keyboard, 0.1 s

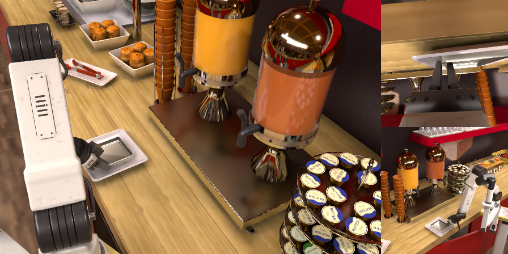R -207 799 805, 52 78 36, -57 0 82, 10. Camera 785, 3 62 78, 100 -5 0

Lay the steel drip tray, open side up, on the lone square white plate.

> r2 z7
